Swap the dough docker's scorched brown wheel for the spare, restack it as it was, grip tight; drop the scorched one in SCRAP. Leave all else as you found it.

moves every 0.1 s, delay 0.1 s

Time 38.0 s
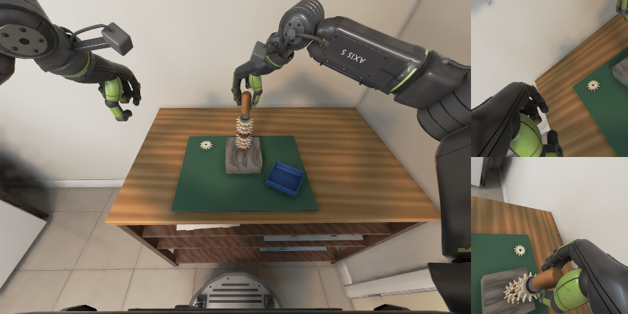C549 R507569362500600500427500568024t515527624i524567626m506566625r490542556l478541551e587535305 L439558337500600500501500400018t517476606i517430607m506456574r490460566l478460559e379541277 E500549

R500499498500549500500i500503500
R500499499500552500500i500502500r500500502l500499501
R500499499500554500500m500501500l500499503
R500499500500555501500t500499500m500501500r500499506
R500499499500555500500m500501500r500499504l501498503
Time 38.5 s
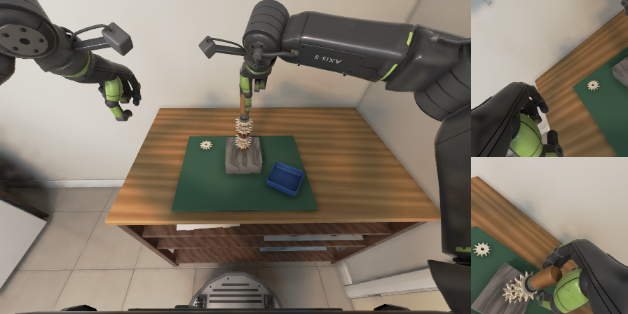C549 R507569362500600500507500600032t515523624i524572626m506570625r490541558l478540553e576525306 L439558337500600500501500400018t517476606i517430607m506456574r490460566l478460559e379541278 E500549

R501499498500556500500t500503500i499496500m500497500r500499507l501499506
R501499498499556500500t500504500i499494500m500496500e441489499
R500499498499554500500t500504500i500494500m500496500
R500497498501535500500t500499500i500498500e463508501
R501500498500510500500t501504499i500499499r500500499
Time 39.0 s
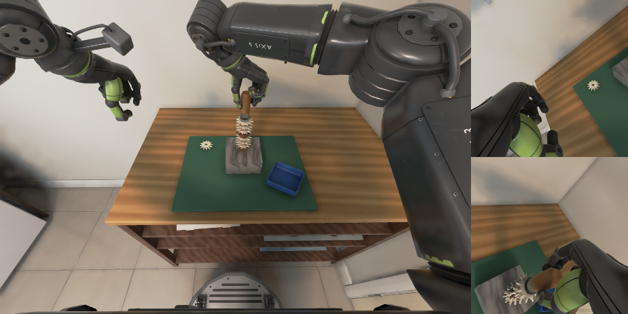C549 R507568363500600500590500544027t515525624i524566626m506567625r490540566l479539559e548520307 L439558337500600500501500400018t517476606i517430607m506456574r490460566l478460559e379541278 E500549

R503500500500482500500t501509498i499496499m500498499r500500497l500500497
R503499499500458500500t501511498i499495499m500496499l501500497
R502498498500447500500r500500497
R502499498500445500500t500509498i499494498r500500497l501501498
R501499498500444500500t499511497i499493498m500496498r500500497l500500498
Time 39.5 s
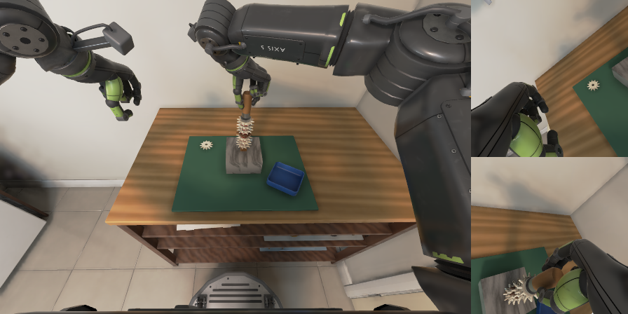C549 R507568362500600500565500576023t516528624i524566625m506565625r490540563l479539557e560519307 L439558336500600500501500400018t517476606i517430607m506456574r490460566l478460559e379541278 E500549

R501499499500444500500t499512497i499492498r500500497l500500498
R501499499500445500500r500500497l500500498
R501499499500446501500t499512497l500501498
R501499499500450501500r500501498l500501498
R501499499501456501500
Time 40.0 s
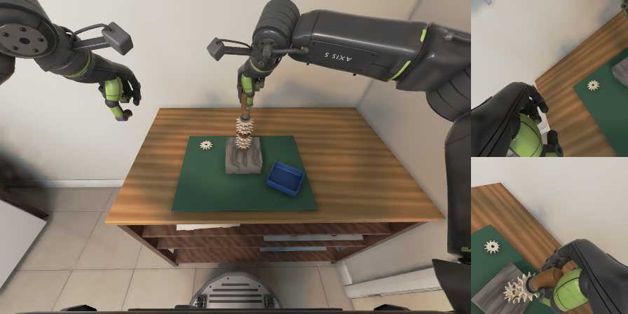C549 R507568362501600499469501595022t516528624i524566625m506565624r490540559l479540553e583526304 L439558337500600500501500400018t517476606i517430607m506456574r490460566l478460559e379541277 E500549

R501499499501461501500t499509498i499494499m500496499e507526504
R501499499500476501500t500503499i500498499m500499499
R501499499500496500500t500499500i500501500m500501500r500499501l500500501e498508503
R501499499500519500500t500497500i500503500m500503500
R501499499500538500500t500496500i500504500m500504500
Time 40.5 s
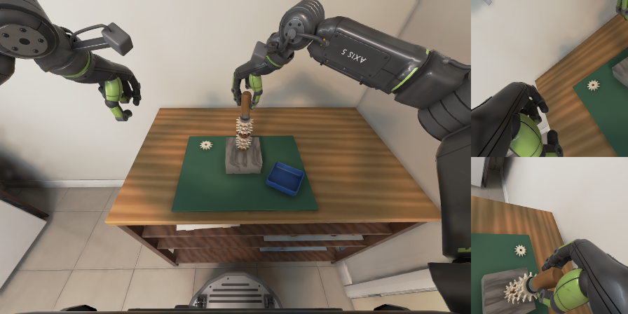C549 R507569362500600500426500567024t516527624i524567625m506566624r491540558l479541552e587536305 L439558336500600500501500400018t517476606i517430607m506456574r490460566l478460559e379541277 E500549

R501498498500547500500
R500498499500551500500i500503500
R500499499500553500500r500500501l500499501
R500499500500555500500t500499500r500500502
R500499499500556500500m500501501r500500503l501498503
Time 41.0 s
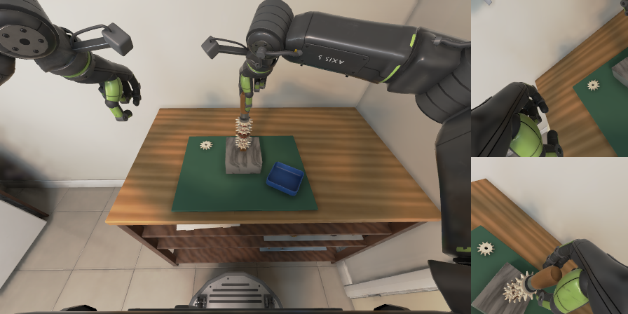C549 R507569362500600499501501600032t516523624i524572625m506570624r491540559l478540553e578526306 L439558337500600500501500400018t517476606i517430607m506456574r490460566l478460559e379541278 E500549

R500499499500556500500r500500503
R501500498500555500500t499504501i500495500m500496501r499501506l500500505e443489501
R501499498500555500500
R501497498500542500500t500505500i500494500m500495500
Rt501503499i500499499m500499499
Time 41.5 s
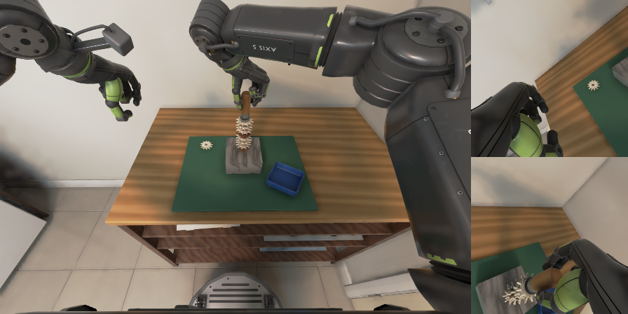C549 R507568363500600500587500550028t514525625i524568626m506568626r490540565l478539559e550521308 L439558337500600500501500400018t517476606i517430607m506456574r490460566l478460559e379541277 E500549

R502500499500490500500t501507498i500498499m500498499r500500499l501500499
R503500499500465500500t501511497i499496499m500496498r500500497l501500497
R502499499500450500500t501513497i499494499m500495498
R501499499500445500500i499493498r500500497l501500497
R501499499500444500500t500512497i499492498m500495498r500500497
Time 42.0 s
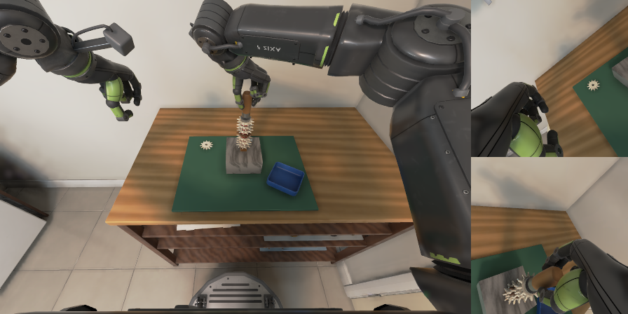C549 R507569362500600500570500571022t515528624i524567625m506565624r490540564l479539557e558519307 L439558337500600500501500400018t517476606i517430607m506456574r490460566l478460559e379541278 E500549

R501499499500444500500l501500498
R500499499500444501500t500512497r500500497l500500498
R500499499500445501500l500500498
R501498499501449501500
R501498499501454501500r500501497l500501498
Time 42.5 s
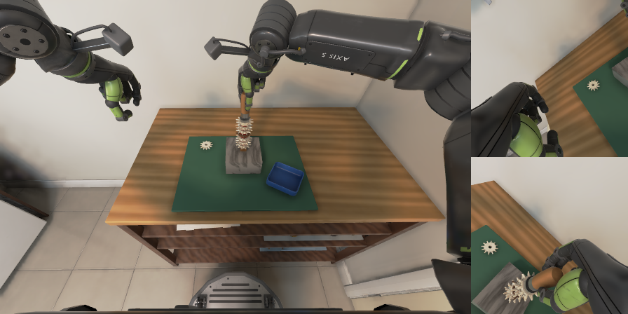C549 R507569362500600499475501597022t515529624i524566625m506564624r490540560l479539554e582525304 L439558337500600500501500400018t517476606i517430607m506456574r490460566l478460559e379541277 E500549

R501498499501458501500e508526504
R501499499501470501500e503526505
hold
R501499498500497500500r500501499l500501499
hold
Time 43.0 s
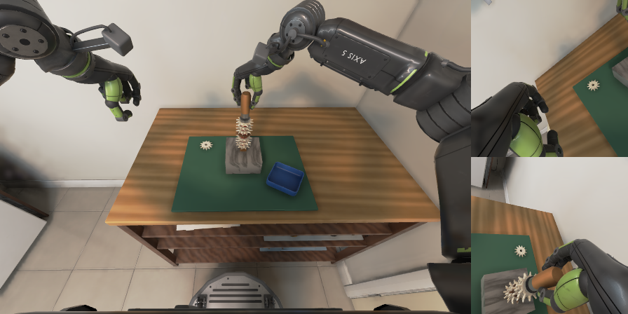C549 R507569362499600500424499564022t515529624i524566625m506564624r490541557l479540552e587537305 L439558336500600500501500400018t517476606i517430607m506456574r490460566l478460559e379541277 E500549

hold
Rm500495499r500501499
R501499499500502500500t500506499i500497500m500498500r500501500
R501499499500506500500t500499500i500501500m500501500r500499500
R501499499500522500500t500498500i500502500m500502500r500499500
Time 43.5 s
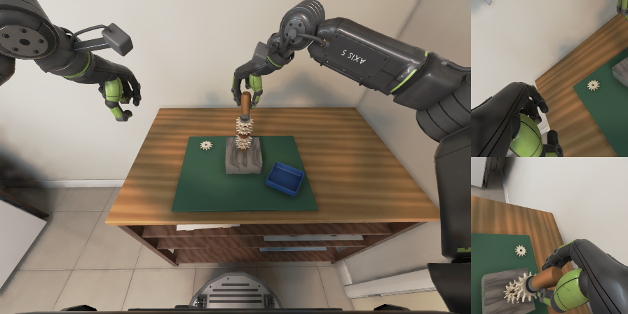C549 R507569362500600500425500566023t515528624i524567625m506565625r490542556l478541551e587536305 L439558336500600500501500400018t517476606i517430607m506456574r490460566l478460559e379541277 E500549

R501499499500539500500t500496500i500504500m500504500
R500498498500548500500t500496500i500504500m500504500
R500499499500551500500
R500499499500553500500i500501500r500500501l500500501
R500499499500555500500t501499500m500501500r500499502l500499504
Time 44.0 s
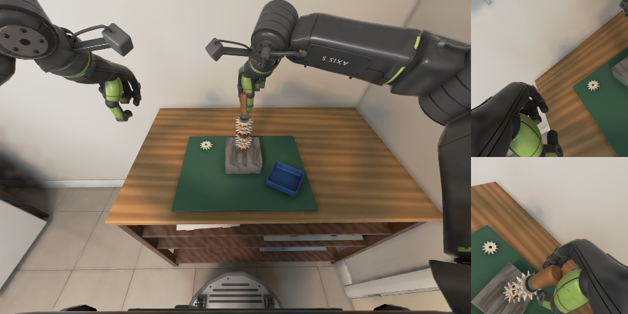C549 R507569362500600500493500600032t514523624i524572625m506570625r490541556l478541551e581527305 L439558337500600500501500400018t517476606i517430607m506456574r490460566l478460559e379541278 E500549

R500498499500556500500t501499500m500501500r500499505l500499503
R501499499500556500500t500501500i500499500m500500501r500499509l501499505
R501499498499556500500t500505500i500495500m500496500l501499506e442489500
R500499499500555500500
R500497499501540500500t500499500i500495500m500495500
